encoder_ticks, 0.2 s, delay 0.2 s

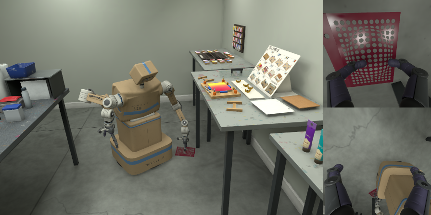R joints 170 51 -142 106 -84 33 -57, 397 -430 538, -14 0 -99, -98 -12 14, 126, tips 0 -87 138, 0 87 138. L joints 7 29 -15 69 -27 -44 -4, 200 416 17, -6 8 -99, -68 72 10, 46, tips 0 32 130, 0 -31 130. Torso joints 8. Base. Camera 1831 -901 1412, -77 50 -40, 56 83 -6
3985,2633,429,3256,1097,2427,1396,126,0,-87,138,0,87,138,2126,2382,1882,2836,1741,1543,2001,46,0,32,130,0,-31,130,8,0,0,2048

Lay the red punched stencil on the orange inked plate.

3985,2633,429,3256,1097,2427,1396,126,0,-88,138,0,87,138,2148,2371,1865,2785,1763,1569,1980,46,0,32,130,0,-31,131,8,0,0,2048
